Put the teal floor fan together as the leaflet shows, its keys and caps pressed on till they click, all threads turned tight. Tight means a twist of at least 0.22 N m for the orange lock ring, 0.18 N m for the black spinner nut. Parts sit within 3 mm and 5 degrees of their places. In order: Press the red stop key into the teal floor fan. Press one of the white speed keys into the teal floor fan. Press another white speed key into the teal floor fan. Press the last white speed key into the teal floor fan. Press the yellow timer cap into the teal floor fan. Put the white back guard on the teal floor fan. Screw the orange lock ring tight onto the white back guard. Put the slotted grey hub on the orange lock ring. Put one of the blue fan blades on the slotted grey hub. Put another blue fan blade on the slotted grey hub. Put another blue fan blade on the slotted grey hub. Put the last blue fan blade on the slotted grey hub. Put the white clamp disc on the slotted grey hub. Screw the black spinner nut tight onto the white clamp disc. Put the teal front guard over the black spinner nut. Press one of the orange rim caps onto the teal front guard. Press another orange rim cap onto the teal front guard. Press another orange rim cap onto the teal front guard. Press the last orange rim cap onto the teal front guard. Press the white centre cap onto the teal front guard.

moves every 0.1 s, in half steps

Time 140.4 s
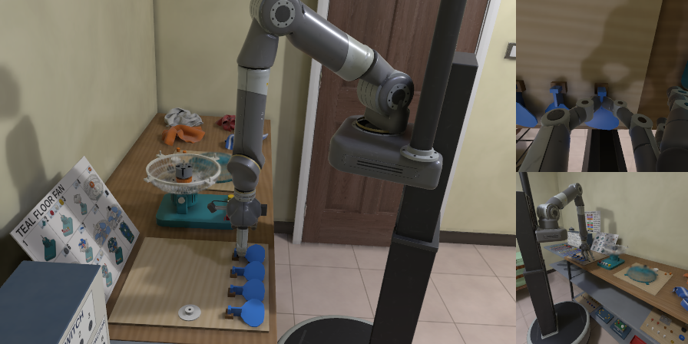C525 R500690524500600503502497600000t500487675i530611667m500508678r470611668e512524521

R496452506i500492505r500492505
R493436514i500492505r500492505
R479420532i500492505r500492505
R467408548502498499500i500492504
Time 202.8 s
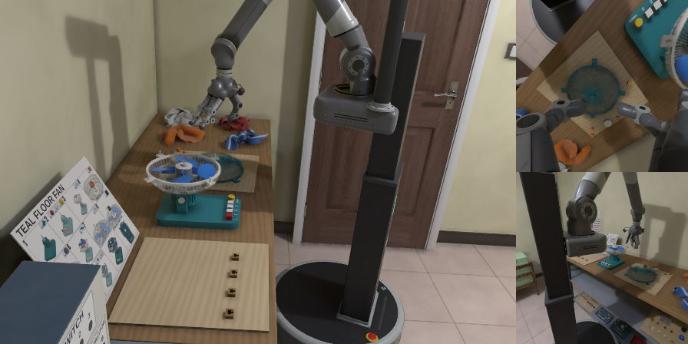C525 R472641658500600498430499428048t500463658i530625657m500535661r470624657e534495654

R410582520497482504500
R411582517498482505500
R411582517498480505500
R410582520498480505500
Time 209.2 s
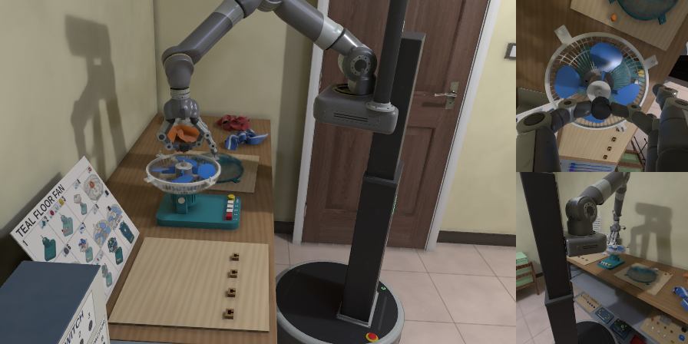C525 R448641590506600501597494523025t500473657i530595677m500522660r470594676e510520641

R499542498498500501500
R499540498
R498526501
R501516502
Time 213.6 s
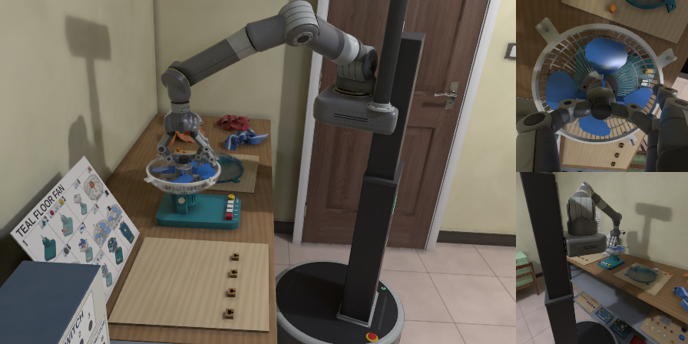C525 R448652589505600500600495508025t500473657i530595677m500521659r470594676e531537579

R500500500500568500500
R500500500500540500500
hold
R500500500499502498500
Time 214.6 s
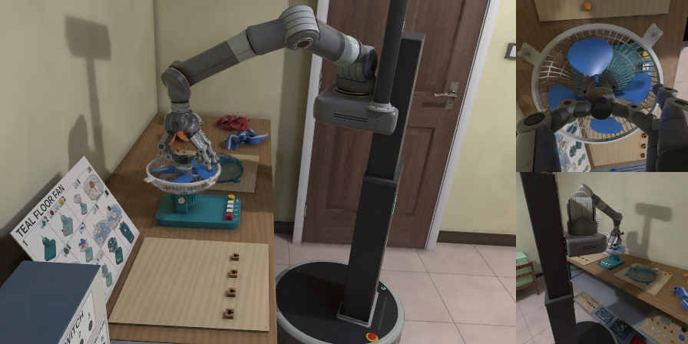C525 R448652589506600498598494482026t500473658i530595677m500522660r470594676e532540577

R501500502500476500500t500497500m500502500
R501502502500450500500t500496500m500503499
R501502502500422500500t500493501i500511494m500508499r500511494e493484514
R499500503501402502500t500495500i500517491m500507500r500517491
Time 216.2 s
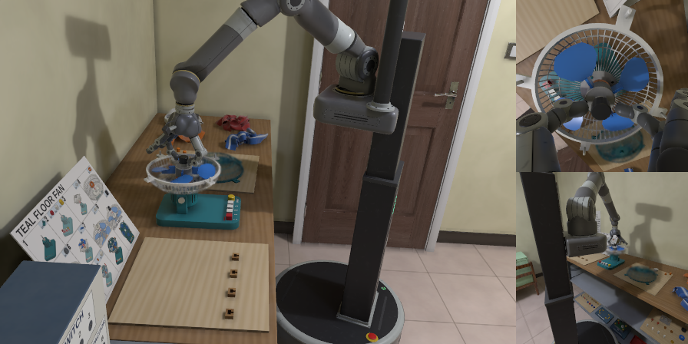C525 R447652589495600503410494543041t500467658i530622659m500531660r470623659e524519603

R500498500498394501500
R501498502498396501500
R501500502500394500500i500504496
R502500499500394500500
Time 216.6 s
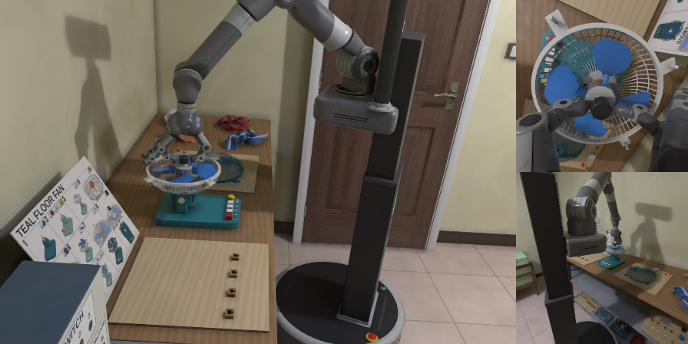C525 R447652589494600498408494462041t500467658i530622659m500531660r470623659e520516614

R501500497500394500500
R502500499500394500500
R501500502499394498500
R501500502500394500500e480512538
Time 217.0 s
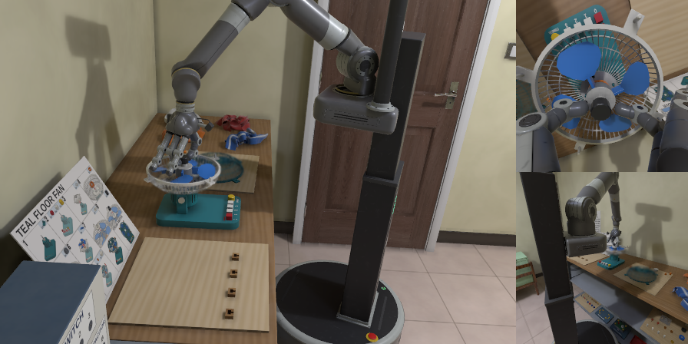C525 R447652588498600494467494406041t500467658i530622659m500531660r470623659e515518626

R501500502500394500500
R504500498500394500500
R501500502500394500500
R501500502500396500500
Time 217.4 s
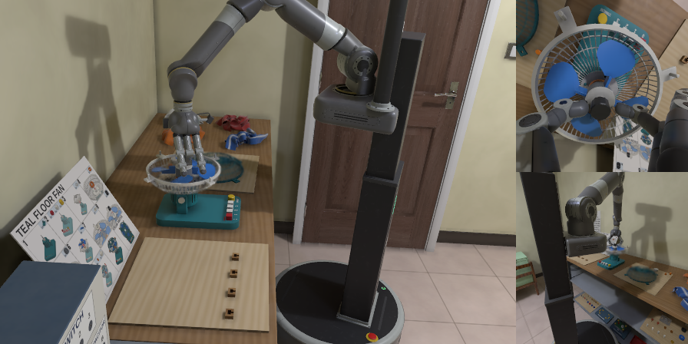C525 R448652589502600495548494412041t500467658i530622659m500531660r470623659e511521633

R501500502500398500500
R501500502500398500500
R501500502500396500500
R500500500500396500500
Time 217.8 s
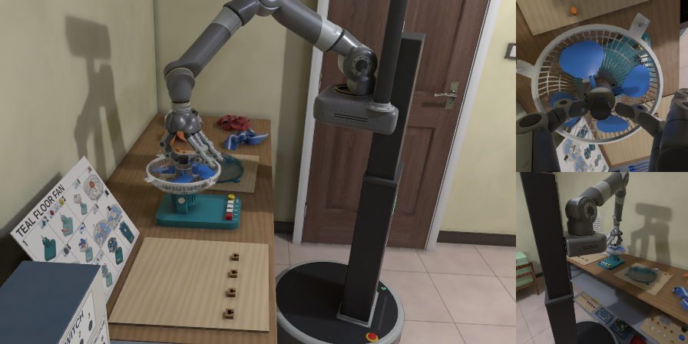C525 R448652589505600498596494474041t500467658i530622659m500531660r470623659e508525639

R500500500500414500500
R500500500500438500500
R499500503500466500500
hold
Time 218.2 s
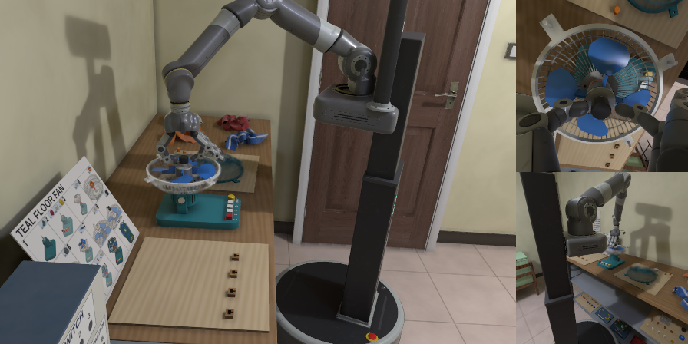C525 R448652589506600501597494524041t500467658i530622659m500531660r470623659e506527641

hold
hold
Rt500508500i500503498m500493500r500502498
Rt500513500m500488500
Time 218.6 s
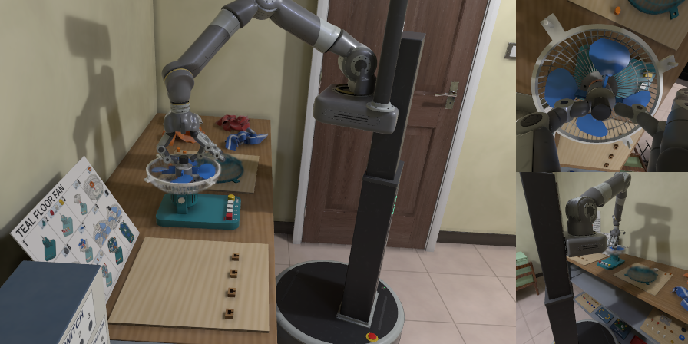C525 R448652589506600501597494524034t500470658i530623658m500528660r470623659e506527641

Rm500488500
R502500499t500499499i500500499m500500499r500502498
Rt500500498i500495504m500497497r500499500
Rt500503496i500493506m500492494r500495504
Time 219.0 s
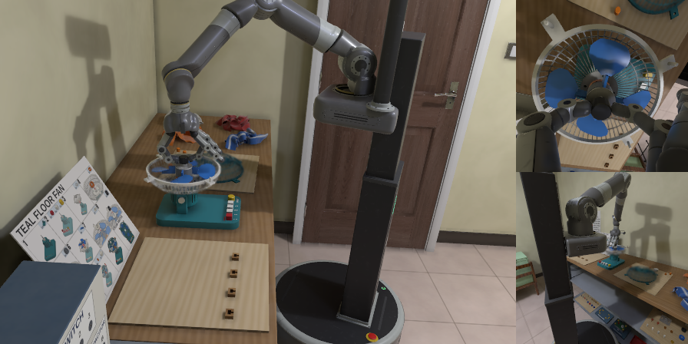C525 R448652589506600501597494523028t500472658i530621659m500524659r470619662e506527641

R502500499500512500500t500505497i500492506r500493506
R502498499500536500500t500508497i500492506m500490496r500494504
R502498499500560500500i500492506m500491497r500495503
R502498499500584500500i500492505r500496503
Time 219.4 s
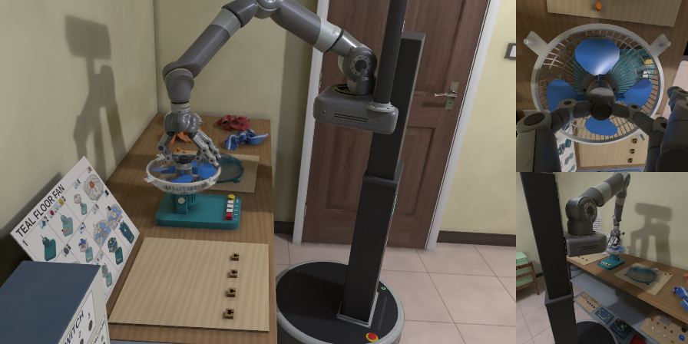C525 R448652589506600499599494489026t500473657i530612667m500522659r470610668e507526640

R502498499500598500500i500492505r500492505
R501498497500602500500i500492505r500493504e513482476
R501498497500602500500i500492505r500497502
R499498498500602500500i500492504r500497501
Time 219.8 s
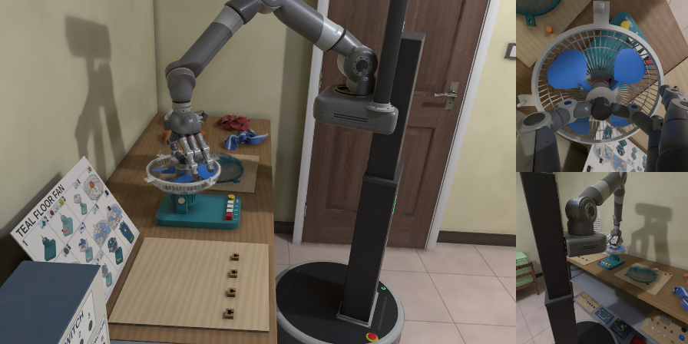C525 R448652589503600495561494421026t500473657i530602673m500522659r470605672e510522635

R499498498500602500500i500492504
R499498498500602500500
R499498498500606500500r500496502
R499498498500608500500i500498501r500495502
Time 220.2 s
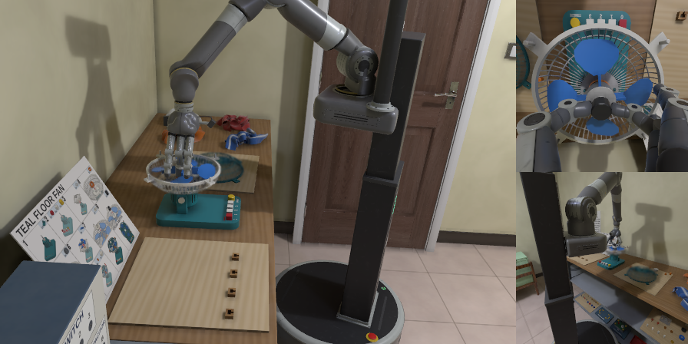C525 R447652589499600494484494401026t500474657i530595676m500522659r470600674e513519629

R499498498500606500500
R500500500500606500500r500496502
R498500501500606500500e522494448
R498498501500606500500
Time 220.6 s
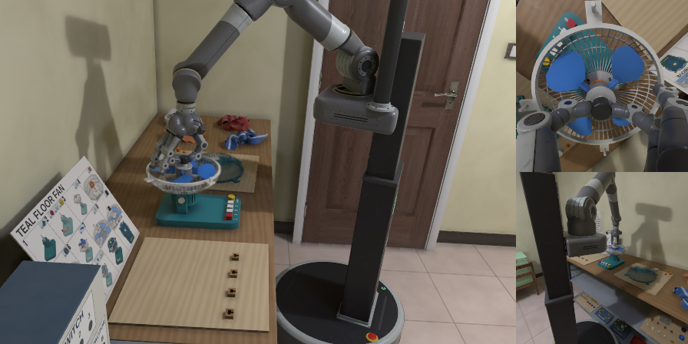C525 R447652589495600496417494445026t500474657i530595676m500522659r470595676e518517619

R498498501500606500500
R498500501500606500500
R498500501500606500500
R499498503502606499500
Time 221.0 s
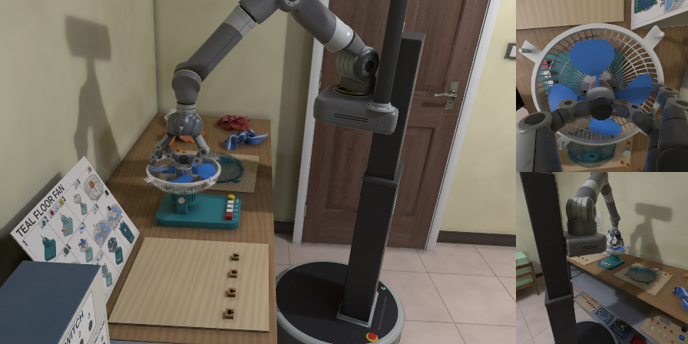C525 R447652589494600501403494525026t500474657i530595676m500522659r470595677e522517607

R499500503502606499500
R501500502500606500500
R501498502500608500500
R501500502500608500500e516528449
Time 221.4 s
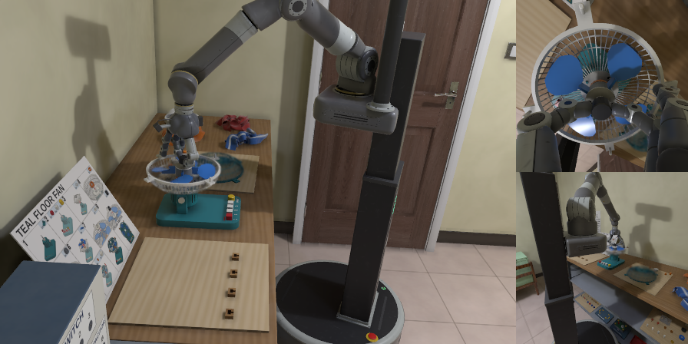C525 R447652589498600504454495589025t500474657i530595676m500522659r470595677e526522597

R501500502500606500500
R501498502502606499500
R501500502502606499500
R503500501500606500500
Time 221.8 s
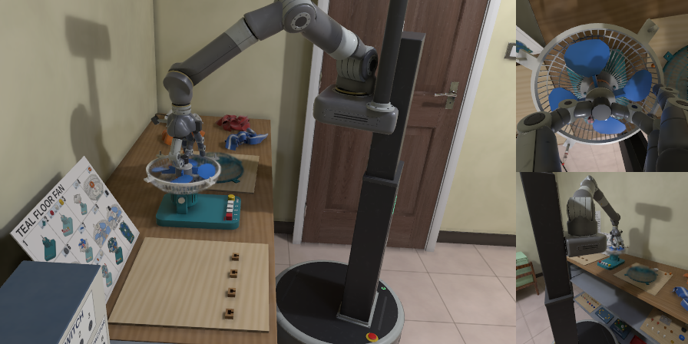C525 R447653589502600505534494594025t500474657i530595676m500523659r470595677e528529587

R503498501500606500500
R503500501500606500500
R503500501500606500500
R503500501500606500500
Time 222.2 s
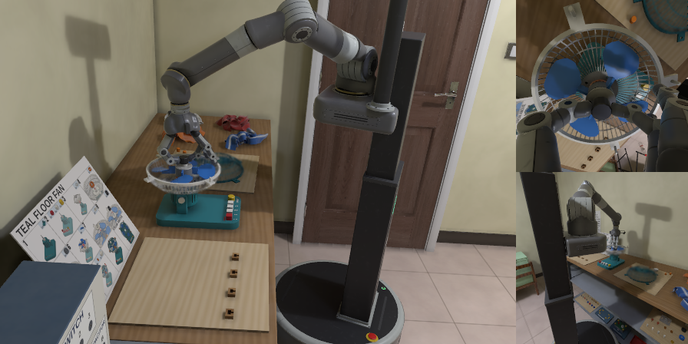C525 R448653589505600502593494537025t500474657i530595676m500522659r470595677e530535581

R503500501500602500500
R502498499500582500500
R502500499500556500500
R502500499500528500500
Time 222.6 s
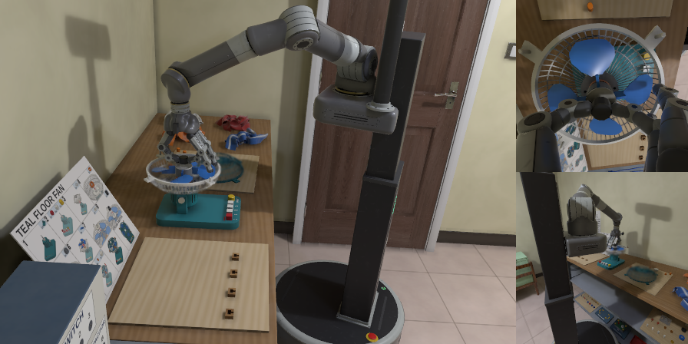C525 R448653589505600499598494483025t500474657i530595676m500522659r470595677e532540577

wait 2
R503498501t500505498m500493497
R503496501t500501499m500498499
Rt500499500m500501500
R500496500500496500500t500498500m500502500
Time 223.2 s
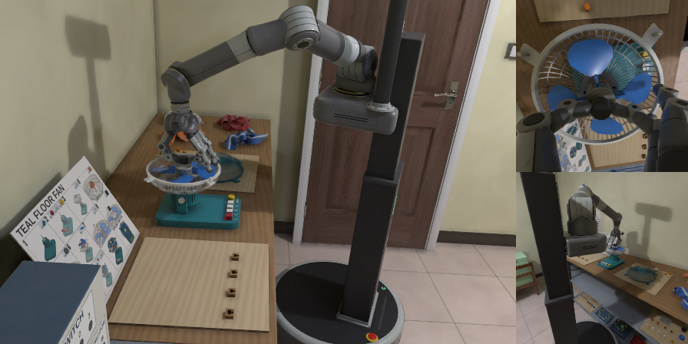C525 R448652589506600499598494482028t500472658i530595676m500523659r470595677e532540577

R500498500500474500500t500497500m500503500
R501502502500448500500t500496500i500502499m500505500r500502499
R501502502500422500500t500494501i500515492m500506500r500516491
R499500503500402500500t500495500i500517491r500519489
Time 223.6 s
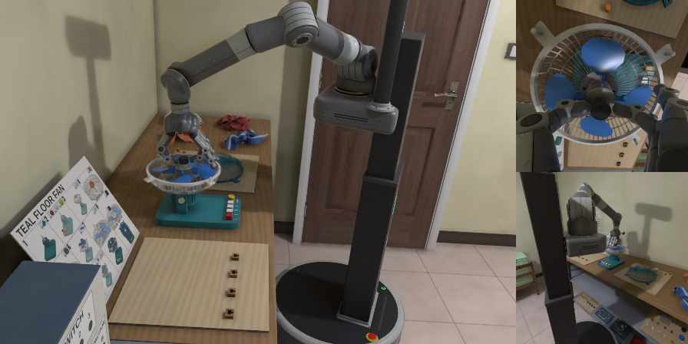C525 R448653589506600501598494520037t500468658i530599674m500528659r470599675e530537580

R499498503500394500500t500498500i500516490r500519488e494474520
R501500502500392500500i500516489m500501501r500515489
R500500500500394500500t500501500i500513490r500511491
R498498501498394501500r500507494
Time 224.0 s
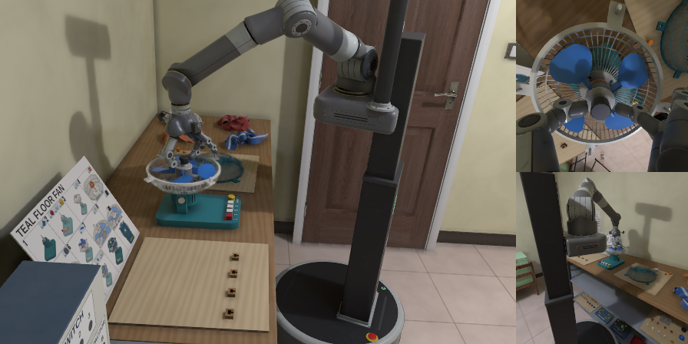C525 R448653590504600505560494580041t500466657i530619662m500531660r470619662e529531585

R498498501498394501500i500503497r500504497
R498498501500394500500i500504496
R500500500501394502500
R499500498498394501500
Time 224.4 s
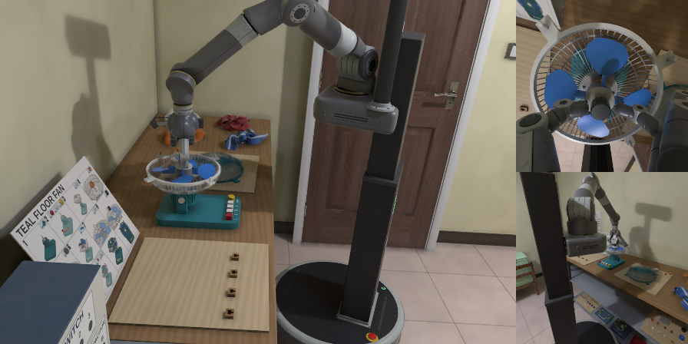C525 R447653590498600506471494595041t500467657i530622660m500531660r470625657e527524593

R500498500500394500500
R498498501500394500500
R499500498500394500500
R500500500500394500500i500505496
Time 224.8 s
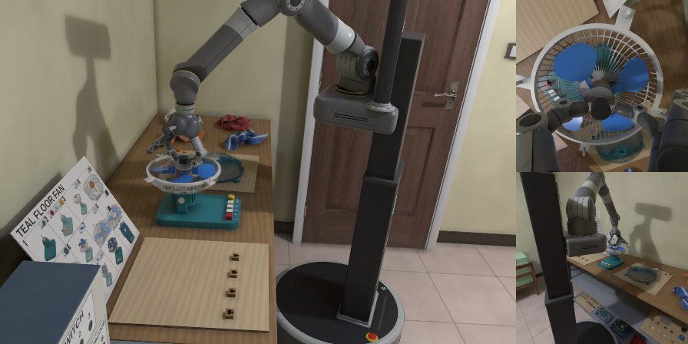C525 R447653589495600503410494542041t500467657i530622660m500531660r470625657e523519603

R502500499500396500500
R500498500500396500500i500502498
R500500500499394498500e481496549
R502500499499394498500
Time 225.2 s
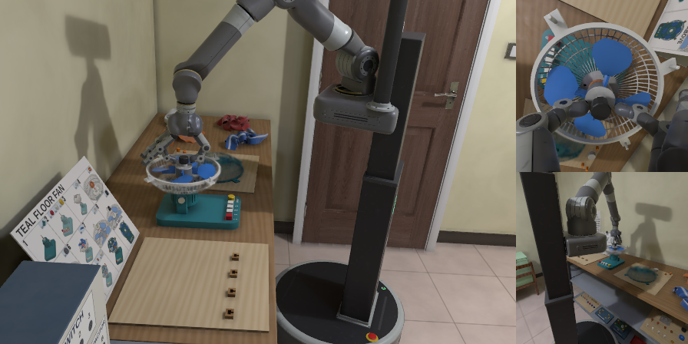C525 R447653589495600498408494462041t500467657i530625657m500531660r470625657e519517614

R502500499498394501500
R502498499498394501500
R501498502500394500500
R501500502500394500500
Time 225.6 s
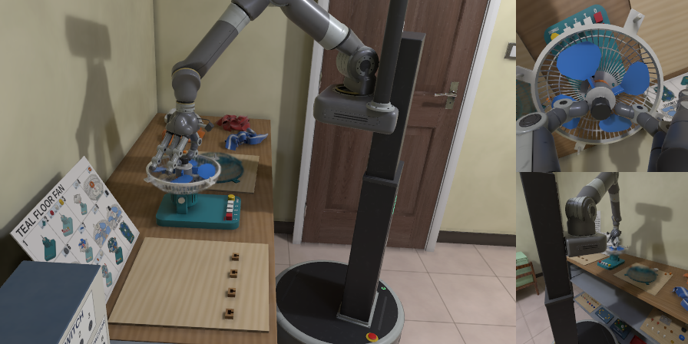C525 R447652589497600494467494406041t500467657i530625657m500531660r470625657e515517625

R500502500500394500500
R503502501500396500500
R503500501500398500500
R501500502500398500500
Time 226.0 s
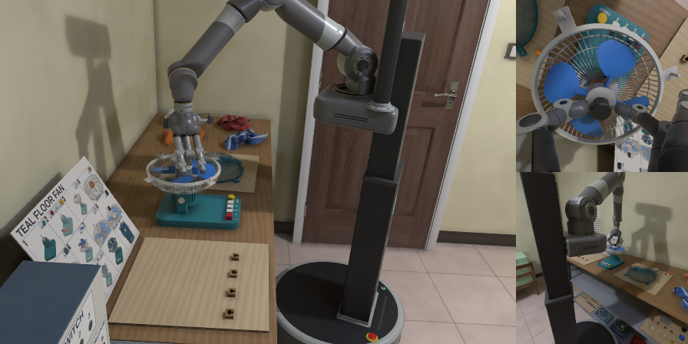C525 R448652589502600494546494412041t500467657i530625657m500531660r470625657e511521634

R501500502502398499500
R501500502500400500500
R500500500500400500500e490516511
R501500502500400500500
